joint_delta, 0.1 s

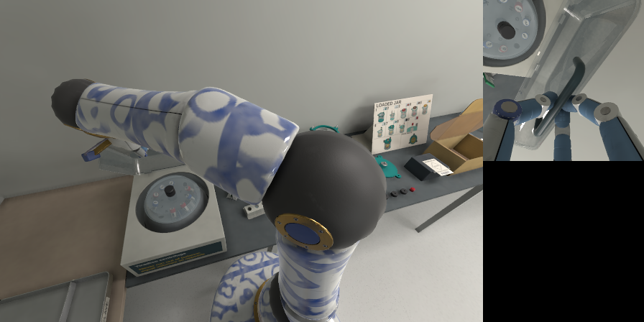R joints -54 3 -8 95 -36 56 59, 491 269 441, 67 -2 -75, 75 1 67, 2, tips 0 -16 147, 5 1 145, -5 1 144. Torso joints 584. Base. Camera 19 129 770, 68 -20 -71, -28 -96 0

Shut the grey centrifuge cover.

R482468522565512516541504t500518490i481491486m517491488 B500500500
